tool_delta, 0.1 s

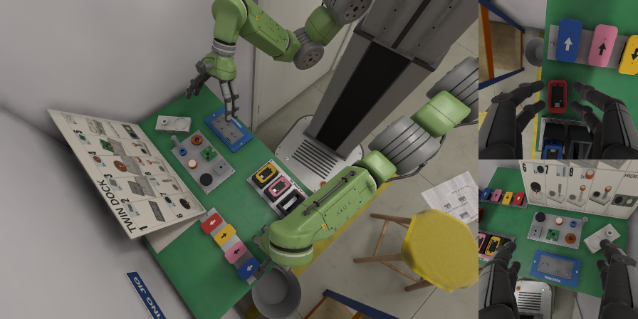R -98 617 415, -28 83 -47, -81 6 58, 126, tips 18 -74 147, 18 74 147, -18 74 147, -18 -74 147. L 77 742 18, -3 100 -3, -73 0 69, 44, tips 18 30 147, 18 -30 146, -18 -29 147, -18 29 147. Base. Camera 798, -2 93 36, 100 3 0

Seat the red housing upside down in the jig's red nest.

R500500500500500500500 L500500517500500500499t500500500i500499500m500500500r500500501 B500500500
